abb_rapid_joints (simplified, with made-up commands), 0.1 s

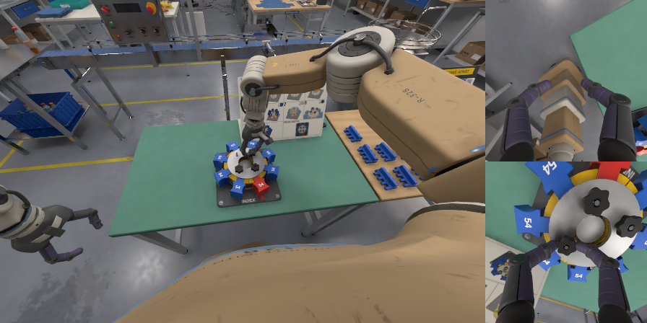R joints 95 10 -116 66 -68 14 40, 468 -181 112, 0 0 -100, -31 95 0, 26, tips 0 -21 145, 0 21 146. L joints 107 58 -117 130 -75 -2 -55, 289 347 152, 0 0 -100, 83 -56 0, 47, tips 0 32 146, 0 -32 146. Torso joints 581. Base. Head -17 54. Camera 88 -20 620, 55 -17 -82, -30 -95 0
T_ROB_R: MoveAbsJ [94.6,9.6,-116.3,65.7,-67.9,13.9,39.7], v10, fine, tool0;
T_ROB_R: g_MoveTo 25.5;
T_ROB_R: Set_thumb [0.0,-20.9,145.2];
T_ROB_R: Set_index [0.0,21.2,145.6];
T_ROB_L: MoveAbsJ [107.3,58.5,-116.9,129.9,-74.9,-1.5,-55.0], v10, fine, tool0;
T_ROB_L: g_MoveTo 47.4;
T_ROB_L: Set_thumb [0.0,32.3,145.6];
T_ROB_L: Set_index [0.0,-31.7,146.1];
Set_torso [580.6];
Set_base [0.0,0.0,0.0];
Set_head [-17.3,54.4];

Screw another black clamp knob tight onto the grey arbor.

T_ROB_R: MoveAbsJ [93.9,9.6,-114.3,64.7,-69.7,12.9,46.9], v80, fine, tool0;
T_ROB_R: g_MoveTo 10.7;
T_ROB_R: Set_thumb [0.0,12.0,127.5];
T_ROB_R: Set_index [0.0,-24.8,117.7];
T_ROB_L: g_MoveTo 47.5;
T_ROB_L: Set_thumb [0.0,32.2,145.6];
Set_head [-17.2,54.4];
